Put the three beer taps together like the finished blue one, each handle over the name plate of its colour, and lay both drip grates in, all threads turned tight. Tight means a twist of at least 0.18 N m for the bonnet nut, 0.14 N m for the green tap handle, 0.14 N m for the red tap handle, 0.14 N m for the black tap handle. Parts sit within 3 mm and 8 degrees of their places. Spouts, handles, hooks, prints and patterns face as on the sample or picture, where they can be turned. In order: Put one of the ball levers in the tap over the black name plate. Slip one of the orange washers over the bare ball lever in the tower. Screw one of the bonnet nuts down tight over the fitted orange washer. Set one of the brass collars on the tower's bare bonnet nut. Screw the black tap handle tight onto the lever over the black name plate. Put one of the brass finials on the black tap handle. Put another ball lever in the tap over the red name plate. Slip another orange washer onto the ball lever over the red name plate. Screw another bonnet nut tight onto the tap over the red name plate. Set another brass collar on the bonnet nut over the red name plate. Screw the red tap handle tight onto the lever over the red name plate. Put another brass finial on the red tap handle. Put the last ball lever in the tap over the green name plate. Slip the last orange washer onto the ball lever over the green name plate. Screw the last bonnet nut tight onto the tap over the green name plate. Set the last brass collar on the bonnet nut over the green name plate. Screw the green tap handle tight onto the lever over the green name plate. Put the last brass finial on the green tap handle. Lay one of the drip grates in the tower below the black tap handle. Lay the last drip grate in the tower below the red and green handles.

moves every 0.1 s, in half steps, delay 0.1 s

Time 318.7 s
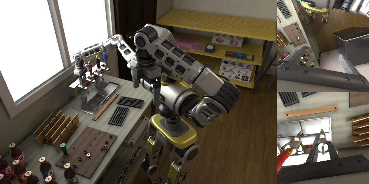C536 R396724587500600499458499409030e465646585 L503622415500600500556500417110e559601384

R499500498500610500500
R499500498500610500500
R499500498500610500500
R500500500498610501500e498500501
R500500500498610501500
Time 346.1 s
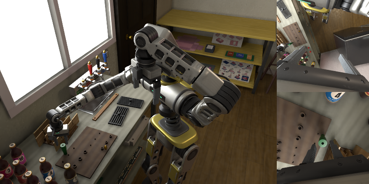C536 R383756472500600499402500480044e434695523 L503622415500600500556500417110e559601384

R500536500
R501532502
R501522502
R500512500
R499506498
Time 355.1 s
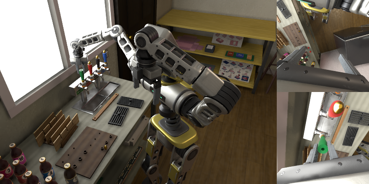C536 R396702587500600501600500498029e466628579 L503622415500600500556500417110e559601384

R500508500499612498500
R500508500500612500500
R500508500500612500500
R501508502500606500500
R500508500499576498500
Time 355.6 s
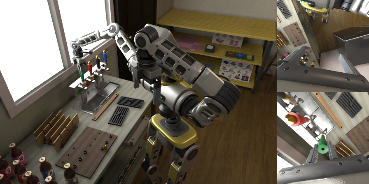C536 R396702587500600500543501410029e462621573 L503622414500600500556500417110e559601384

R500508500499540498510
R500508500500516500500
R500506500500506500500
hold
hold
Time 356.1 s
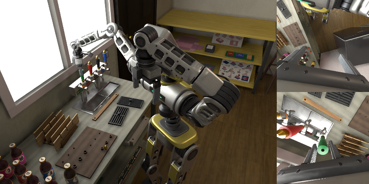C536 R396703587500600500526500403039e461621571 L503622415500600500556500417110e559601384

hold
hold
R500500500500454500500
R500500500500408500500
R500500500500390500500
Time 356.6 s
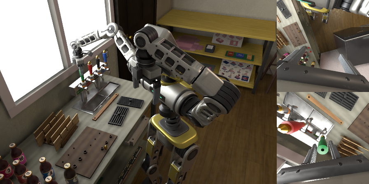C536 R396703587500600500547500412039e462621572 L503622415500600500556500417110e559601384

R501500502502390499500
R500500500502390499500
R500500500500390500500
R500500500500390500500
R500500500502390499500
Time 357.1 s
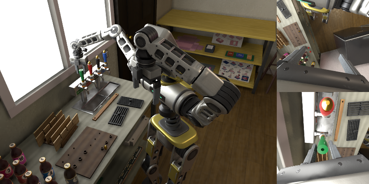C536 R396703587500600501600500507039e465628579 L503622415500600500556500417110e559601384

R500500500502390499500
R500500500499390498500
R500500500499388498500
R500500500500388500500
R500500500500390500500
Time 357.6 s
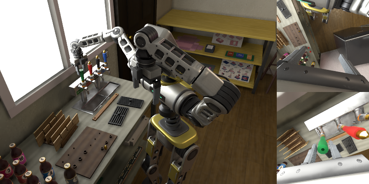C536 R396703587500600501553499585039e466632581 L503622415500600500556500417110e559601384

R500500500502390499500
R500500500500390500500
R500500500500390500500
R500498500500390500500
R500500500502390499500
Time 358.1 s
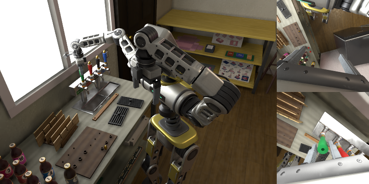C536 R396703587499600501445499584039e468636584 L503622415500600500556500417110e559601384

R500500500502390499500
R500500500499388498500
R500500500499388498500
R500500500500390500500
R500500500500390500500
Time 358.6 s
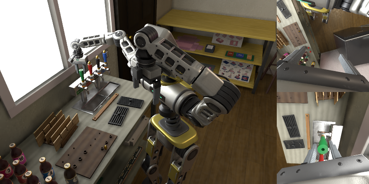C536 R396703587500600500400500505039e468639585 L503622415500600500556500417110e559601384

R500498500500390500500
R500500500502390499500
R500500500502390499500e500514504
R500500500500388500500
R500500500500396500500
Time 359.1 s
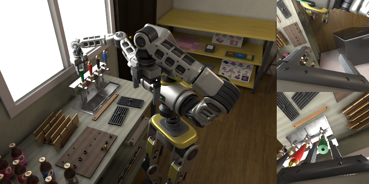C536 R396703587500600500445500416039e468641586 L503622415500600500556500417110e559601384

R500500500502436499500
hold
R500500500500496500500
R501500502500500500461
hold
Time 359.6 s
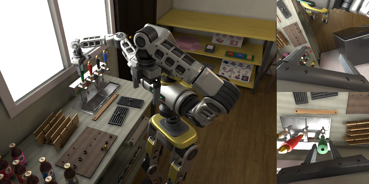C536 R396703587500600500482500402029e468642586 L503622415500600500556500417110e559601384

hold
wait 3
R500500500500546500500
R500500500500592500500
R500500500500610500500
R500500500498612501500
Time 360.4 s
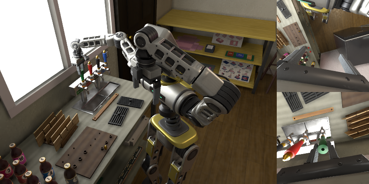C536 R396703587500600500450500413029e468642586 L503622415500600500556500417110e559601384

R500500500498612501500
R500500500500610500500e499496498
R500500500500610500500
R500500500501612502500
R500500500501612502500
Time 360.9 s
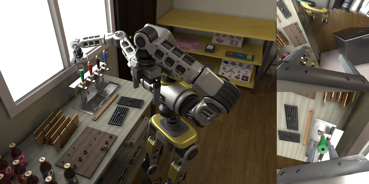C536 R396703587500600500401500510029e468639585 L503622415500600500556500417110e559601384

R500500500501612502500
R500500500500612500500
R500500500500610500500
R500500500501610502500e499494498
R500500500501612502500
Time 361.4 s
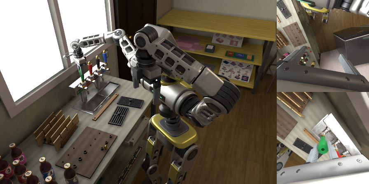C536 R396703587500600501450500587029e467636584 L503622415500600500556500417110e559601384

R498500501500612500500
R498500501500610500500
R500500500501610502500
R501500502501612502500
R501500502500612500500
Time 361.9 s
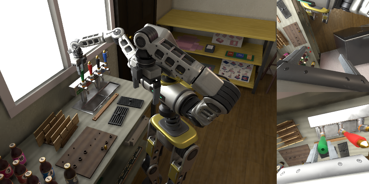C536 R396703587500600501550499587029e467633582 L503622415500600500556500417110e559601384

R500500500500612500500
R500500500502612499500
R500500500502610499500
R500500500500610500500
R501500502500612500500
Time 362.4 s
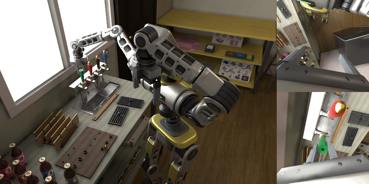C536 R396703587500600500600500500029e465628579 L503622415500600500556500417110e559601384

R501500502500612500500
R502500499500610500500
R502500499500610500500e491482482
R500500500500604500500
R500500500499574498500
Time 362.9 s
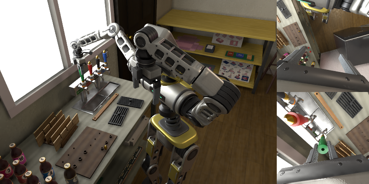C536 R396703587500600500550500414029e463622574 L503622415500600500556500417110e559601384

R500500500499538498510
R502500499500514500500
hold
R500500500
hold
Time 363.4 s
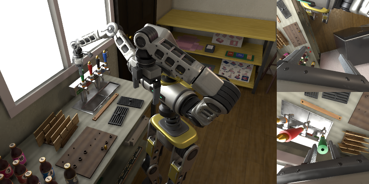C536 R396703587500600500516500401039e461621572 L503622415500600500556500417110e559601384

hold
hold
R500500500500454500500
R500500500500408500500
R500500500500390500500
